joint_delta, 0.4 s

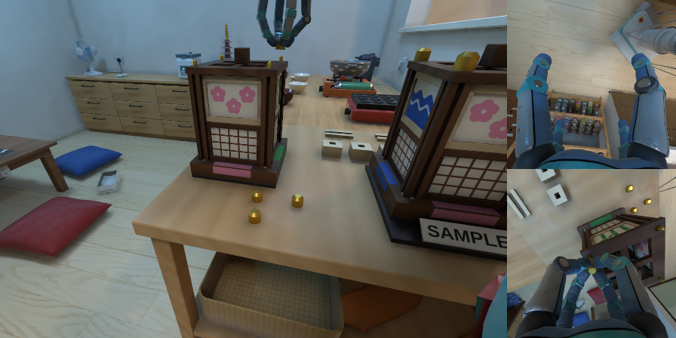R joints 83 82 -69 92 108 -93 -28, 467 -403 226, -3 10 -99, 53 85 6, 10, tips 0 -11 122, 12 0 122, 0 13 122, -12 0 122. L joints 111 102 -81 115 -62 103 -51, 338 407 332, 0 0 -100, 0 -100 0, 126, tips 0 73 123, 73 0 123, 0 -73 123, -73 0 123. Torso joints 392. Base. Head -41 30. Camera 146 -59 229, 66 -57 -50, -65 -76 0

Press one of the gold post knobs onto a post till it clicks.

R496504500510495507503490t500533469i459500454m500457452r542500452 B500500500
